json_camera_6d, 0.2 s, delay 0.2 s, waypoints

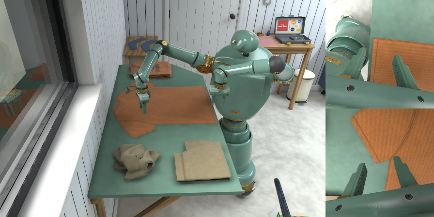R -117 3 1606, 1 83 56, -35 -52 78, 50. L 334 -27 1642, 0 84 55, -100 -4 7, 50. Base. Camera 1039, 0 -83 -55
{"right": {"position": [-0.117, 0.003, 1.606], "rotation": [-0.936, 0.202, -0.288, -0.352, -0.519, 0.779], "gripper": 0.050}, "left": {"position": [0.334, -0.027, 1.642], "rotation": [-0.078, 0.548, -0.833, -0.997, -0.042, 0.066], "gripper": 0.050}, "base": [0.000, 0.000, 0.000]}

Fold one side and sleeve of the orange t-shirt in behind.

{"right": {"position": [-0.144, 0.061, 1.615], "rotation": [-0.981, 0.112, -0.157, -0.193, -0.543, 0.817], "gripper": 0.043}, "left": {"position": [0.327, 0.011, 1.683], "rotation": [-0.026, 0.550, -0.835, -1.000, -0.019, 0.019], "gripper": 0.043}, "base": [0.000, 0.000, 0.000]}
